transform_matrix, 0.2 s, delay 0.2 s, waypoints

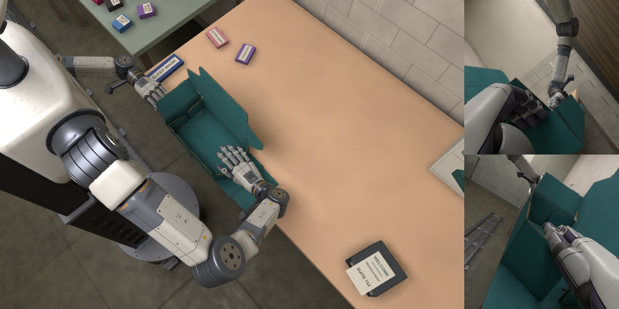R 334 -276 806, -7 50 -86, 11 86 50, 28, tips 53 105 74, 27 143 96, 4 153 102, -17 144 97, -41 124 83. L 291 50 881, 3 -77 -64, -2 64 -77, 53, tips 15 -11 124, 21 -82 125, 4 -78 125, -12 -83 121, -27 -84 109. Camera 140 -618 1933, 20 33 -92, 75 -66 -7
right matrix: -0.991 0.112 -0.071 0.334 0.061 0.861 0.505 -0.276 0.118 0.496 -0.860 0.806; gripper: 0.028; thumb: 0.053 0.105 0.074; index: 0.027 0.143 0.096; middle: 0.004 0.153 0.102; ring: -0.017 0.144 0.097; little: -0.041 0.124 0.083
left matrix: -0.999 -0.016 0.034 0.291 -0.036 0.641 -0.767 0.050 -0.009 -0.767 -0.641 0.881; gripper: 0.053; thumb: 0.015 -0.011 0.124; index: 0.021 -0.082 0.125; middle: 0.004 -0.078 0.125; ring: -0.012 -0.083 0.121; little: -0.027 -0.084 0.109

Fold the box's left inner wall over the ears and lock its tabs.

right matrix: -0.986 0.127 -0.109 0.330 0.059 0.874 0.482 -0.274 0.156 0.468 -0.870 0.790; gripper: 0.029; thumb: 0.050 0.104 0.077; index: 0.027 0.143 0.097; middle: 0.005 0.154 0.102; ring: -0.018 0.144 0.098; little: -0.041 0.117 0.090
left matrix: -1.000 -0.015 0.027 0.293 -0.030 0.644 -0.764 0.042 -0.006 -0.765 -0.644 0.881; gripper: 0.056; index: 0.021 -0.081 0.125; middle: 0.004 -0.084 0.126; ring: -0.012 -0.082 0.121; little: -0.027 -0.085 0.109
